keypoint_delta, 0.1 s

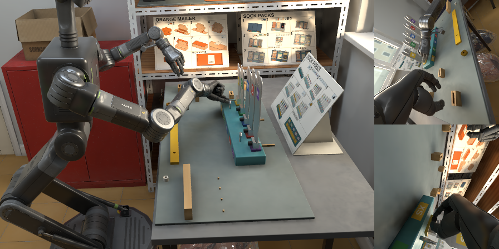R 149 734 1549, 85 52 4, -4 -1 100, 3, tips 15 33 124, 16 59 125, 7 44 65, -9 41 57, -21 38 54. L -75 692 1803, 30 95 10, -53 8 85, 27, tips 15 -26 125, 24 -68 125, 6 -68 126, -10 -40 66, -21 -39 60. Base. Camera 807, -2 48 87, 100 4 0

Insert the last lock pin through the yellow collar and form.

R502498501499501504499501495t501509497i501491497m500500500r500500499l500501500 L500500500500500500500500500t500501500i500499500m500500500r500500500l501501499 B500500500
